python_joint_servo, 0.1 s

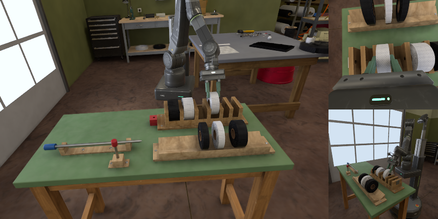R joints -44 26 111 -40 22 65, 478 261 141, 48 12 -87, 25 -97 0, 38. Torso joints 409. Base. Camera 1356 231 580, -83 -21 -51, -21 98 -5
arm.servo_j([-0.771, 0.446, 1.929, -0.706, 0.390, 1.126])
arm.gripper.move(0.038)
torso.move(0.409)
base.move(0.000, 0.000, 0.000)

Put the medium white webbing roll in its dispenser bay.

arm.servo_j([-0.754, 0.480, 1.966, -0.851, 0.327, 1.264])
arm.gripper.move(0.028)
